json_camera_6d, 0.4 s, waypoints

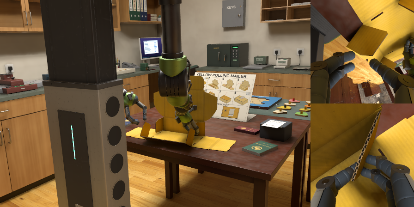R 193 152 1505, 45 79 40, 50 15 -85, 0, tips 0 -8 144, 12 13 147, -12 3 144. L -74 80 1459, 50 84 -19, 84 -43 32, 25, tips 0 22 145, 12 -21 147, -12 -20 147. Base. Camera 501, -4 -98 -21
{"right": {"position": [0.193, 0.152, 1.505], "rotation": [0.739, -0.589, 0.326, 0.497, 0.150, -0.855], "gripper": 0.000, "thumb": [0.000, -0.008, 0.144], "index": [0.012, 0.013, 0.147], "middle": [-0.012, 0.003, 0.144]}, "left": {"position": [-0.074, 0.080, 1.459], "rotation": [-0.192, 0.320, 0.928, 0.844, -0.429, 0.323], "gripper": 0.025, "thumb": [0.000, 0.022, 0.145], "index": [0.012, -0.021, 0.147], "middle": [-0.012, -0.020, 0.147]}, "base": [0.000, 0.000, 0.000]}

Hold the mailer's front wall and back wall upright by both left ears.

{"right": {"position": [0.192, 0.166, 1.506], "rotation": [0.740, -0.574, 0.349, 0.512, 0.145, -0.847], "gripper": 0.000, "thumb": [0.000, 0.018, 0.129], "index": [0.012, -0.014, 0.136], "middle": [-0.012, -0.012, 0.136]}, "left": {"position": [-0.052, 0.087, 1.449], "rotation": [-0.208, 0.536, 0.818, 0.728, -0.474, 0.496], "gripper": 0.026, "thumb": [0.000, 0.022, 0.145], "index": [0.012, -0.021, 0.147], "middle": [-0.012, -0.021, 0.147]}, "base": [0.000, 0.000, 0.000]}
